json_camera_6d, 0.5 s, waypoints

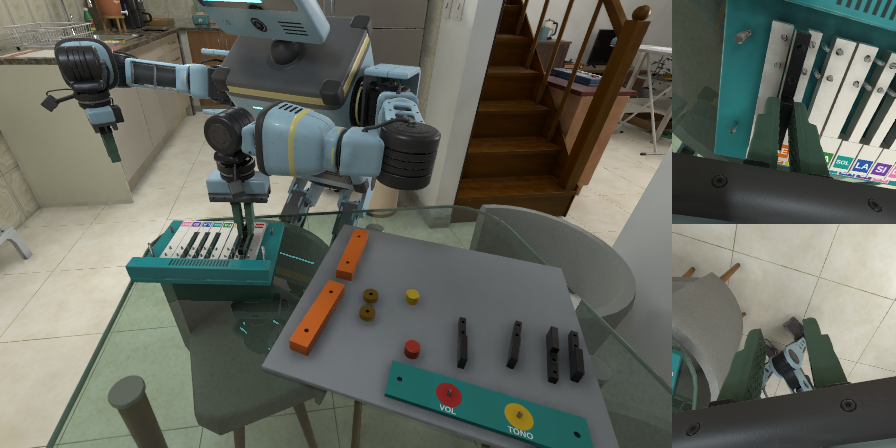R -555 -174 862, -2 83 56, -61 -45 65, 32. L -190 7 728, -2 83 55, -100 -2 -1, 9. Base. Camera 479, 2 -83 -55
{"right": {"position": [-0.555, -0.174, 0.862], "rotation": [-0.791, 0.326, -0.519, -0.612, -0.450, 0.650], "gripper": 0.032}, "left": {"position": [-0.190, 0.007, 0.728], "rotation": [0.000, 0.552, -0.834, -1.000, -0.017, -0.011], "gripper": 0.009}, "base": [0.000, 0.000, 0.000]}

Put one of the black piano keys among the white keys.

{"right": {"position": [-0.555, -0.174, 0.863], "rotation": [-0.791, 0.326, -0.519, -0.612, -0.451, 0.650], "gripper": 0.032}, "left": {"position": [-0.189, 0.013, 0.729], "rotation": [-0.002, 0.577, -0.817, -0.999, -0.034, -0.022], "gripper": 0.007}, "base": [0.000, 0.000, 0.000]}
